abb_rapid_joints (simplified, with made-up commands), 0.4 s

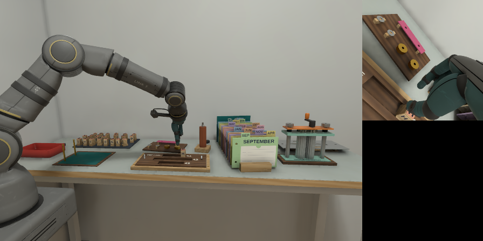R joints 43 32 -17 85 52 53 -86, 421 -370 73, 0 -2 -100, 100 1 0, 14, tips 13 21 104, 13 58 105, 5 37 61. Torso joints 441. Base. Camera -308 -474 292, 98 12 -18, 12 -99 -2
MoveAbsJ [43.3,32.2,-17.2,85.1,51.7,52.5,-86.2], v10, fine, tool0;
g_MoveTo 13.9;
Set_thumb [12.6,21.0,104.2];
Set_index [13.2,57.6,105.0];
Set_middle [5.4,37.2,61.0];
Set_torso [441.4];
Set_base [0.0,0.0,0.0];

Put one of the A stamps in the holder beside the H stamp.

MoveAbsJ [33.8,23.1,-12.6,97.0,48.9,45.8,-87.7], v300, fine, tool0;
g_MoveTo 14.0;
Set_thumb [12.7,21.4,104.2];
Set_index [13.2,56.9,104.9];
Set_middle [5.4,36.8,62.0];
Set_base [-0.1,-0.1,0.0];
